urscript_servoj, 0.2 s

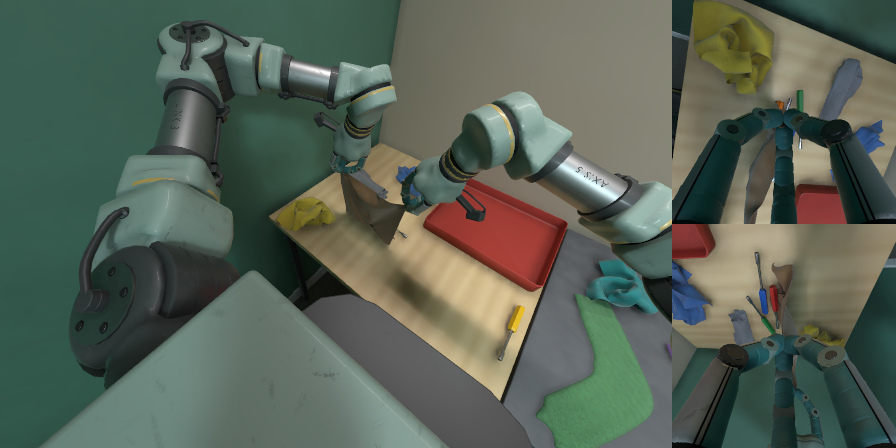R joints 87 3 -75 95 -133 100 98, 477 153 222, 17 37 -91, -79 60 10, 0, tips 0 -6 148, 4 3 147, -7 4 147. L joints 115 52 -114 112 -136 114 63, 492 364 215, 16 37 -92, 70 61 37, 2, tips 0 8 148, 7 -5 147, -9 -5 146. Torso joints 360. Base. Camera 86 51 589, 49 41 -77, 64 -77 0
servoj([1.5122, 0.0505, -1.3136, 1.6508, -2.3242, 1.7389, 1.7084]) # right
rq_move(255) # right
set_thumb([0.000, -0.006, 0.148]) # right
set_index([0.004, 0.003, 0.147]) # right
set_middle([-0.007, 0.004, 0.147]) # right
servoj([1.9989, 0.9067, -1.9973, 1.9600, -2.3655, 1.9867, 1.1000]) # left
rq_move(251) # left
set_thumb([0.000, 0.008, 0.148]) # left
set_index([0.007, -0.005, 0.147]) # left
set_middle([-0.009, -0.005, 0.146]) # left
set_torso([0.360])
set_base([0.000, 0.000, 0.0000])

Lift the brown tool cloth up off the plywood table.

servoj([1.5279, 0.0512, -1.3054, 1.6514, -2.3123, 1.7496, 1.7060]) # right
set_thumb([0.000, 0.006, 0.141]) # right
set_index([-0.009, -0.005, 0.138]) # right
set_middle([0.008, -0.004, 0.138]) # right
servoj([2.0207, 0.9045, -1.9960, 1.9599, -2.3560, 2.0038, 1.0861]) # left
rq_move(255) # left
set_thumb([0.000, -0.006, 0.140]) # left
set_index([-0.008, 0.005, 0.138]) # left
set_middle([0.005, 0.003, 0.138]) # left
